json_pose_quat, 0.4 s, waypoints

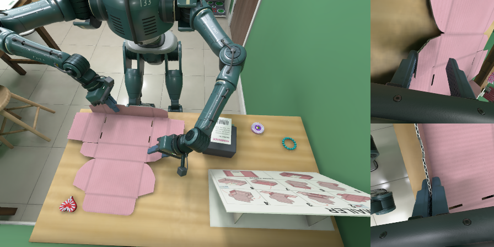R 407 -73 71, 19 36 -91, 98 -5 19, 3. L 587 112 43, -2 -70 -71, -3 -71 70, 45. Base. Camera 793 223 670, -48 -1 -88, -3 100 1
{"right": {"position": [0.407, -0.073, 0.071], "rotation": [0.062, -0.697, -0.686, -0.200], "gripper": 0.003}, "left": {"position": [0.587, 0.112, 0.043], "rotation": [0.378, 0.926, -0.017, -0.005], "gripper": 0.045}, "base": [0.000, 0.000, 0.000]}

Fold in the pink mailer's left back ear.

{"right": {"position": [0.411, -0.073, 0.039], "rotation": [0.114, -0.709, -0.679, -0.150], "gripper": 0.000}, "left": {"position": [0.586, 0.082, 0.060], "rotation": [0.273, 0.962, -0.018, -0.004]}}
